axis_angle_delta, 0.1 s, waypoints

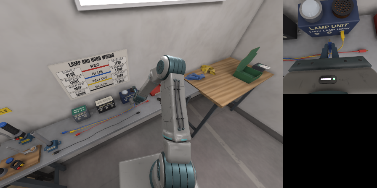R 642 77 60, 56 17 -81, 30 -95 0, 11. Camera 4 133 779, 70 -14 -70, -20 -98 0

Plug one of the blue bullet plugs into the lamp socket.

position: 0.7 0.2 -0.5; rotation: 0.03 -0.01 -1.00 0.6; gripper: 0.0
